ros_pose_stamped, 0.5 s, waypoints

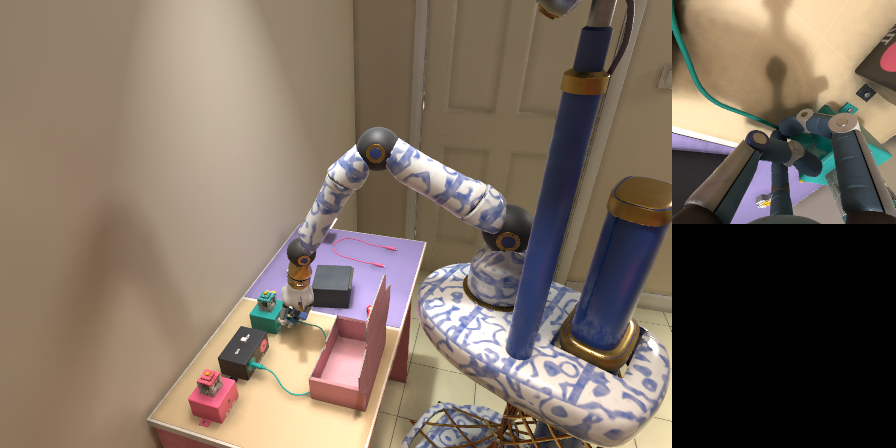R 499 282 25, 15 7 -99, 88 45 17, 14, tips 0 29 102, 8 -1 130, -8 -2 130. Base. Camera -244 846 892, 61 -61 -51, -73 -69 -4
pose: {position: {x: 0.4986, y: 0.2819, z: 0.0252}, orientation: {x: 0.522, y: 0.849, z: 0.071, w: 0.045}}
gripper: {position: 0.0145}
thumb: {thumb_x: 0.0000, thumb_y: 0.0289, thumb_z: 0.1023}
index: {index_x: 0.0081, index_y: -0.0011, index_z: 0.1303}
middle: {middle_x: -0.0084, middle_y: -0.0017, middle_z: 0.1299}
base: {forward: 0.0000, left: 0.0000, turn_left: 0.000}

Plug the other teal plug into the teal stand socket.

pose: {position: {x: 0.5038, y: 0.2860, z: 0.0271}, orientation: {x: 0.521, y: 0.849, z: 0.071, w: 0.045}}
gripper: {position: 0.0000}
thumb: {thumb_x: 0.0000, thumb_y: 0.0288, thumb_z: 0.1024}
index: {index_x: -0.0042, index_y: -0.0007, index_z: 0.1238}
middle: {middle_x: 0.0042, middle_y: -0.0014, middle_z: 0.1220}
base: {forward: 0.0001, left: 0.0000, turn_left: 0.000}
